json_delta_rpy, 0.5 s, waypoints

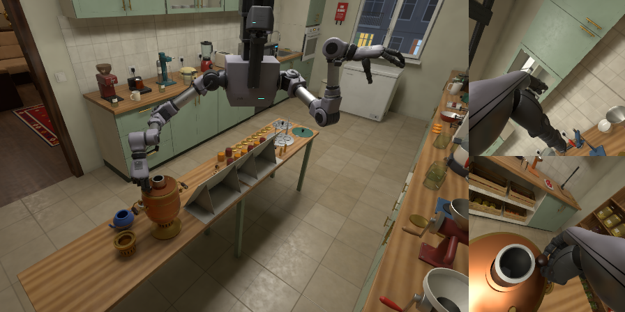R 501 -537 330, 0 -1 -100, 99 16 0, 9, tips 13 39 123, 22 69 125, 5 57 123, -12 43 56, -28 40 51. L 512 432 867, 27 67 -69, -50 -51 -69, 96, tips 15 12 123, 26 -105 124, 5 -106 125, -16 -106 122, -40 -102 103. Base. Camera 1431 -247 1117, -83 10 -55, 10 99 4

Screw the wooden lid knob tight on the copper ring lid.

{"right": {"position": {"x": -0.4, "y": 4.6, "z": 0.0}, "rotation": {"roll": 0.5, "pitch": 0.0, "yaw": 0.5}, "grip": 0.11, "thumb": {"thumb_x": -0.5, "thumb_y": -0.9, "thumb_z": 0.0}, "index": {"index_x": 0.0, "index_y": 1.1, "index_z": 0.0}, "middle": {"middle_x": 0.0, "middle_y": 1.1, "middle_z": 0.7}, "ring": {"ring_x": 0.2, "ring_y": -0.7, "ring_z": -0.4}, "little": {"little_x": 0.2, "little_y": 0.1, "little_z": -0.1}}, "left": {"position": {"x": -0.2, "y": 0.4, "z": 0.1}}, "base": {"forward": -0.2, "left": 0.1, "turn_left": 0.0}}
